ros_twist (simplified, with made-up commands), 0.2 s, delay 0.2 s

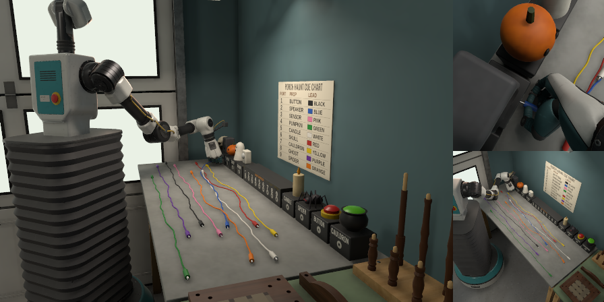R 610 -369 13, 60 17 -78, -58 -59 -57, 0, tips 17 35 105, 19 56 107, 6 45 63, -10 43 56, -22 42 51. Base. Camera -1025 -1119 419, 90 39 -19, 39 -92 -2

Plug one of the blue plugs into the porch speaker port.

twist: {linear: {x: 0.011, y: -0.015, z: 0.002}, angular: {x: 0.01, y: 0.01, z: -0.08}}
gripper: {position: 0.000}
thumb: {thumb_x: 0.000, thumb_y: 0.005, thumb_z: 0.000}
index: {index_x: -0.002, index_y: -0.006, index_z: 0.000}
middle: {middle_x: 0.000, middle_y: 0.001, middle_z: -0.006}
ring: {ring_x: 0.001, ring_y: 0.004, ring_z: -0.005}
little: {little_x: -0.002, little_y: 0.005, little_z: -0.005}
cmd_vel: {linear: {x: 0.000, y: 0.000}, angular: {z: 0.00}}
